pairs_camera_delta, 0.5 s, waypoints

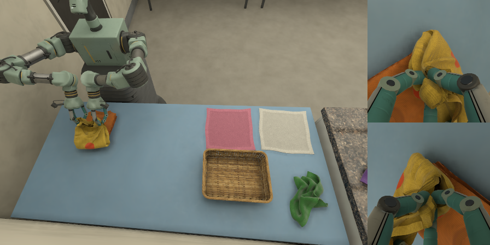R -589 -2 1096, 1 90 43, 7 -43 90, 5, tips 0 -6 145, 8 8 145, -10 9 142. L -463 2 1082, 0 90 43, -7 42 -90, 4, tips 0 7 146, 3 -9 145, -14 -4 143. Base. Camera 1835, -7 -49 -87

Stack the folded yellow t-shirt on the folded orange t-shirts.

R: position x=+3 y=-23 z=+34 rotation rx=+0.1 ry=+0.0 rz=+0.0 grip=+25 thumb thumb_x=+0 thumb_y=+28 thumb_z=-21 index index_x=-33 index_y=-22 index_z=-33 middle middle_x=+26 middle_y=-18 middle_z=-23 | L: position x=+5 y=-22 z=+34 rotation rx=+0.1 ry=+0.0 rz=-0.1 grip=+30 thumb thumb_x=+0 thumb_y=-30 thumb_z=-22 index index_x=-32 index_y=+25 index_z=-34 middle middle_x=+32 middle_y=+14 middle_z=-25 | base forward=+0 left=+0 turn_left=+0.0
